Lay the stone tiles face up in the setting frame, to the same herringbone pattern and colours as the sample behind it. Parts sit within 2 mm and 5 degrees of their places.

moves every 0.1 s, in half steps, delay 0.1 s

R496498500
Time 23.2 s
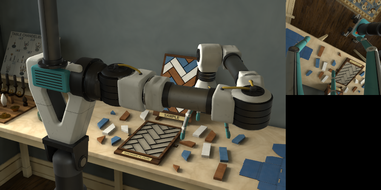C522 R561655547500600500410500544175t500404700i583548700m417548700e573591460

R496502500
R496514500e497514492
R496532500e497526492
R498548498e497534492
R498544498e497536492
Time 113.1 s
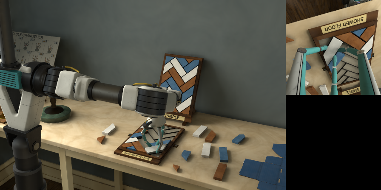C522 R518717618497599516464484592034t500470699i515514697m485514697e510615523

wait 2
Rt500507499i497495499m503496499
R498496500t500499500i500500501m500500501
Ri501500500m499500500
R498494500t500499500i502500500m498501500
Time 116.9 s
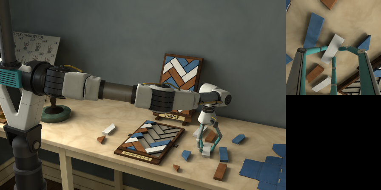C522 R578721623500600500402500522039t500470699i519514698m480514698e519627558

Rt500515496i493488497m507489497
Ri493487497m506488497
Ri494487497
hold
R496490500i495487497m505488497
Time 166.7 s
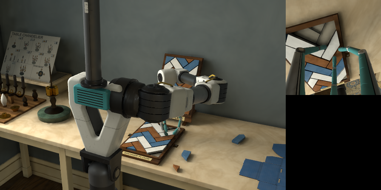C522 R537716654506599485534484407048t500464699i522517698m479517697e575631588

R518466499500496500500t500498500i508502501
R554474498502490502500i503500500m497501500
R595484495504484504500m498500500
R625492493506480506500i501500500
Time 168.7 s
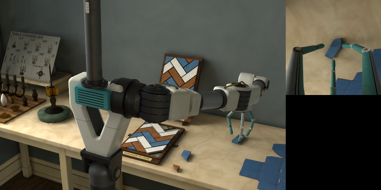C522 R626717651499600499576500435073t500457699i537521700m463522699e592630569

hold
hold
hold
hold
hold
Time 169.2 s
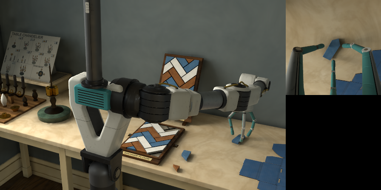C522 R627718651500600500577500436073t500457699i537521700m463522699e592630569

R494494498
hold
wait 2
R496510498t500503500i498499500m502499500
R496520496t500508500i493496500m507496500
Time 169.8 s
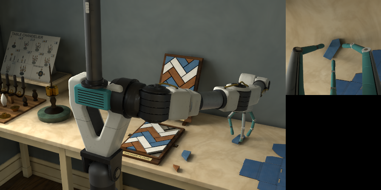C522 R627718651500600500577500436073t500457699i537521700m463522699e592630569

R496520496t500512500i490494500m510494500
R496512496t500512500i489494500m510494500
Rt500512500i489494500m510494500
Rt500501500i499499500m505497500
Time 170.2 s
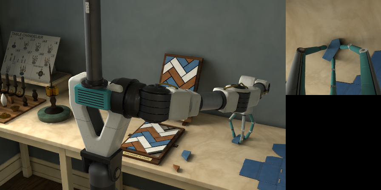C522 R627721650500600500577500436050t500469700i527516700m472516700e592632569

Rt500505498i496495498m505495498
R496498498t500511497i490491496m510491496
Rt500515496i485488495m513489495
Rt500515496i488489496m511490496
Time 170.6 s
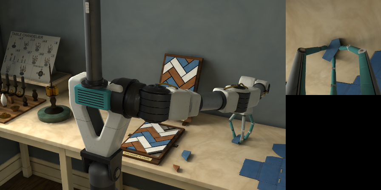C522 R627721650500600500577500436043t500470699i523515699m477515699e592632569

Rt500517496i491488497m508489497
Rt500516496i494488497m506488497
Ri494487497
R496494498i495486497m505487497
R496490498
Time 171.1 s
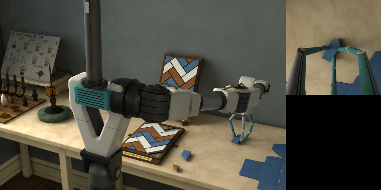C522 R627721650500600500577500436038t500470699i518514698m481514698e592632569

R494480498
R488458499500502500500i496487497m504487498
R474440502498504500500
R433436511496512498500
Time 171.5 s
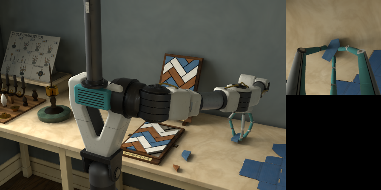C522 R626718650500600500577500436038t500470699i519513698m481513698e593631568

R392446520494518498500i497486498m503487498
R358466526492524495500
R344480529492526495500
R340490529490526495500
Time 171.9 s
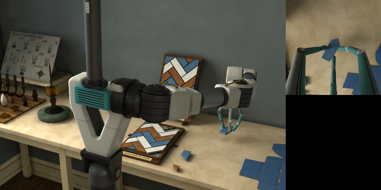C522 R609710654501600497570497428038t500469699i519512699m481513698e594627568

R340494529490528495500
R340496529490528495500
R338498528492528495500
R338498528492528495500
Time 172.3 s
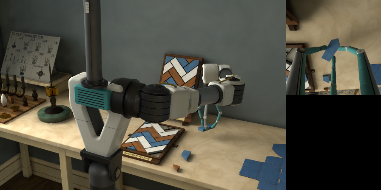C522 R583710659503600491557491419038t500469699i519512699m481512698e588627576

R340498529492528493500
R339502531492526493500
R344504529492526493500
R370508523494522496500
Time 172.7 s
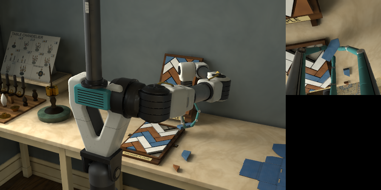C522 R557710664505599486543485411038t500469699i519512699m481512698e577628587

R407506515496516496500
R447504508
R476500502
hold
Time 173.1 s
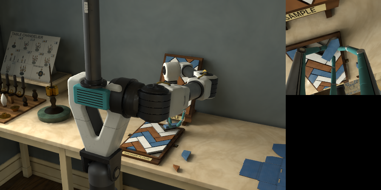C522 R542711667506598483535482408038t500469699i519512699m481512698e567629595

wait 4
R498498500
hold
hold
Rt500519495i497487497m502488497
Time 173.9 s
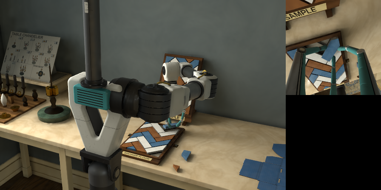C522 R542712667506598483535482408038t500469699i519512699m481512698e566629595

hold
hold
R498504496502500498500
R500510494
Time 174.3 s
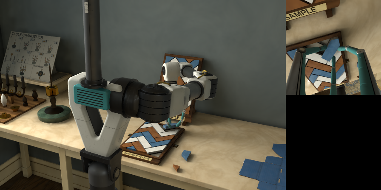C522 R542712667506598483535482408038t500469699i519512698m480512698e566629595

R500516494
R500516496
R498516498
R498514500
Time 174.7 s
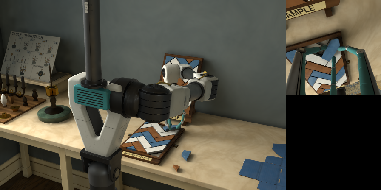C522 R542715666507598484535483408038t500469699i519512698m480512698e567630595

hold
R498504500502500500500
hold
R498498498
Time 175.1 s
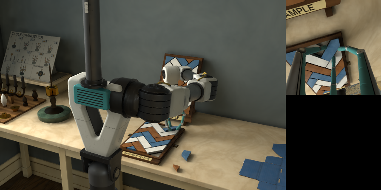C522 R542716667507599484535483408038t500469699i519512698m480512698e567631595

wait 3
Rt500514497i497493499m502493499
R498496498t500505499i499497500m500497500
Rt500499500i501500500m499500500
Rt500499500i501500500m499500500
Rt500499500i502501500m498501500
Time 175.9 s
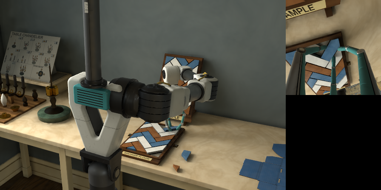C522 R542716667507599485535483408040t500467699i519513699m480513698e567631594

R496494500t500499500i503501500m497501500
R496486500t500495500i508504500m492504500
R496476500t500496500i510505501m492504501
R498462498504500502500t500499500m493503501
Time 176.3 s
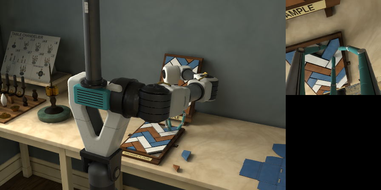C522 R542716667507599485535483408048t500464699i523515699m476515698e567631594

R498454496512500505500m496502501
R500462494521500510500i502500500
R501476492527500512500
R501490492521500510500
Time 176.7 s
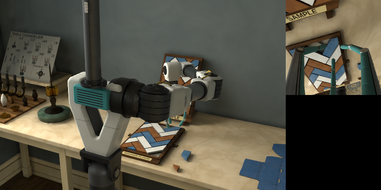C522 R542710667504599490535489407059t500463699i531518699m469518699e572629591

hold
hold
hold
hold
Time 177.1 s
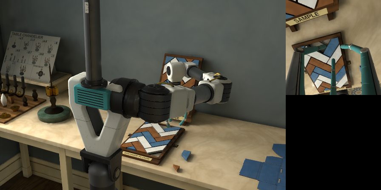C522 R542709667500600500536500407060t500463699i532518699m469518699e578629586

hold
R498500478500490500500t500505500i495497500m505497500
R497502454500476500500t500511500i490495500m510494500
R500504416500454500500t500512500i490494500m510494500
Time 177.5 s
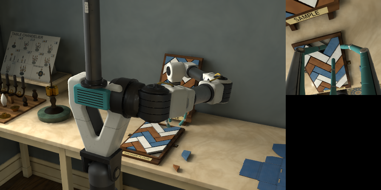C522 R542709665500600500538500408053t500467699i529516700m471516699e579629585

R500506386500438500500t500502500i497498500m503499500
R502506366500428500500t500506499i491495498m508495498
R500506356500424500500t500501500i499500500m501500500
R499504354498422502500t500506499i494497499m506496499
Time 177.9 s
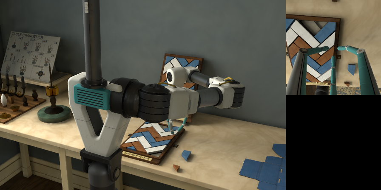C522 R543710647501600501567500426031t500477699i518511699m482511698e589630574

R499500354498420502500t500501501i501501501m499501501
R498498356498420500500t500503499i496498499m504498499
R498498356498422500500t500499501i502501501m498501501e549486399
R498498356498422500500e543484399
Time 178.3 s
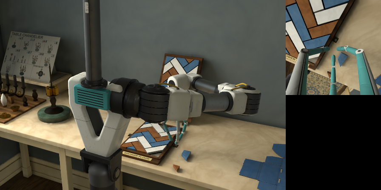C522 R543711623500600501593500464026t500480699i516510699m484510698e599629557

R500500356498422500500e538482396
R498514358498422500500
R498530361498424500500
R498536386498438500500
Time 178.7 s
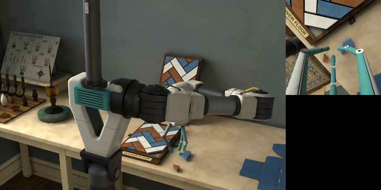C522 R543712599500600501600500508031t500478700i519511700m481511700e606626540

R498532416498454500500
R497520454498474500500
hold
R496502494498496500500
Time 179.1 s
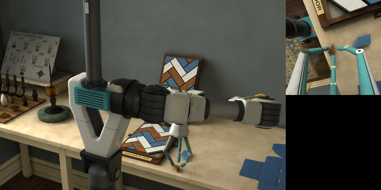C522 R543717586500600501594500533031t500478700i519511700m481511700e608627529

hold
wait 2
R494512500t500506500i496497500m504497500
R492522499
R492522499t500506500i495497500m505497500
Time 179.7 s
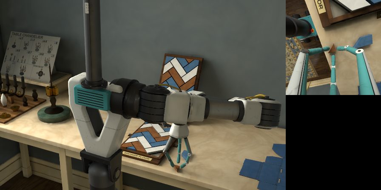C522 R543718585500600500594500534028t500480700i518510700m482510700e608628529

Rt500506500i495498500m505498500
Rt500506500i495498500m505498500
Rt500503499i497498499m503498499
Rt500507497i491494496m510494496
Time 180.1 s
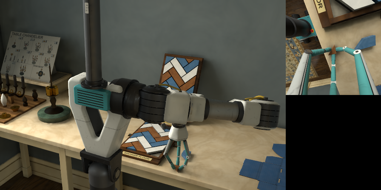C522 R542721585500600500594500534017t500486700i513508700m487508700e607629529

Rt500512495i485490493m516490493
Rt500514494i483489492m518489492
hold
hold
hold
